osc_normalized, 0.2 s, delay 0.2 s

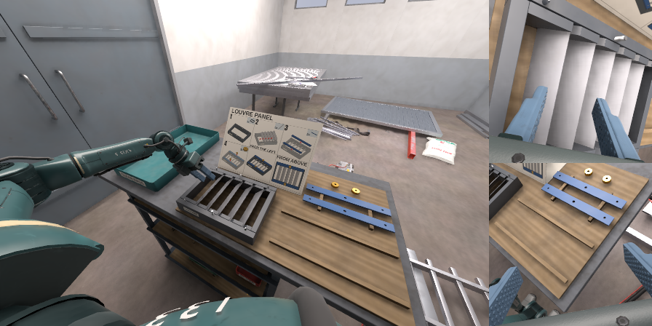R 348 -391 289, 53 48 -70, 64 -77 -5, 110. L 509 318 107, 26 -51 -82, -12 -86 50, 50. Base. Camera 111 28 539, 75 26 -61, 32 -95 0

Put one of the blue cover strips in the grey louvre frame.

[0.000, 0.000, 0.000, 0.000, 0.000, 0.000, -1.00, 0.000, 0.002, 0.006, 0.000, 0.000, 0.000, 0.19, 0.000, 0.000, 0.000]
